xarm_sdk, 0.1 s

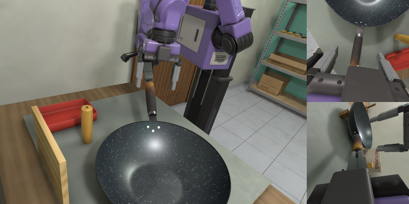R 454 270 175, 26 90 -34, 25 28 93, 4. L 485 383 209, 4 13 -99, 96 -28 0, 94. Base. Camera 758 858 463, -44 -75 -50, -90 41 16
right.set_servo_cartesian([453.6, 269.6, 174.7, 110.2, -9.0, 160.8])
right.set_gripper_position(39)
left.set_servo_cartesian([485.3, 382.6, 209.0, -179.9, -7.8, 73.9])
left.set_gripper_position(850)
base.move(0.0, 0.0, 0.0)

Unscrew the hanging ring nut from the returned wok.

right.set_servo_cartesian([453.6, 269.7, 174.2, 110.5, -11.2, 159.8])
right.set_gripper_position(382)
left.set_servo_cartesian([485.4, 382.8, 209.0, -180.0, -7.8, 73.9])
base.move(0.2, 0.0, 0.0)
